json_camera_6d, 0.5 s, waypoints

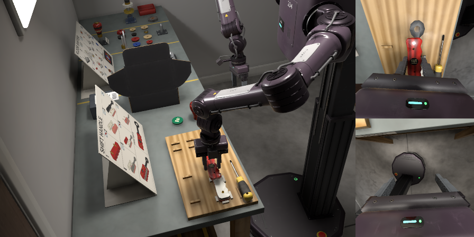R 287 -141 1615, 12 87 47, -23 -44 87, 110. L 124 170 1253, 10 78 62, 99 -14 1, 37. Base. Camera 1851, -10 -78 -62
{"right": {"position": [0.287, -0.141, 1.615], "rotation": [-0.967, 0.209, -0.148, -0.228, -0.437, 0.870], "gripper": 0.110}, "left": {"position": [0.124, 0.170, 1.253], "rotation": [-0.094, -0.612, 0.785, 0.990, -0.138, 0.011], "gripper": 0.037}, "base": [0.000, 0.000, 0.000]}

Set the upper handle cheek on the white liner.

{"right": {"position": [0.287, -0.141, 1.615], "rotation": [-0.966, 0.209, -0.149, -0.228, -0.437, 0.870], "gripper": 0.110}, "left": {"position": [0.149, 0.216, 1.212], "rotation": [-0.094, -0.611, 0.786, 0.990, -0.139, 0.011], "gripper": 0.026}, "base": [0.000, 0.000, 0.000]}
